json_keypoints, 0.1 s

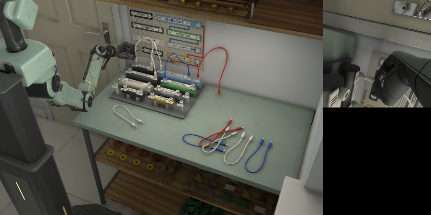R 859 51 126, 43 -79 -44, 89 46 2, 0, tips 22 47 129, 25 65 132, 8 53 83, -13 49 73. Base. Camera -678 -902 1249, 67 35 -65, 43 -90 -4
{"arm": {"points": [808.2, 145.8, 178.9, 850.4, 46.1, 126.2, 868.1, 55.3, 126.6], "thumb": [21.8, 47.3, 129.4], "index": [24.5, 65.4, 131.8], "middle": [8.5, 52.6, 82.6], "ring": [-13.4, 49.4, 73.1]}, "base": [0.0, 0.0, 0.000]}

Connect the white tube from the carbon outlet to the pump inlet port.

{"arm": {"points": [806.4, 146.7, 168.7, 848.3, 46.8, 116.2, 866.0, 56.0, 116.5], "thumb": [23.7, 60.2, 122.3], "index": [27.5, 51.4, 123.8], "middle": [8.5, 52.7, 81.6], "ring": [-13.5, 49.4, 73.7]}}
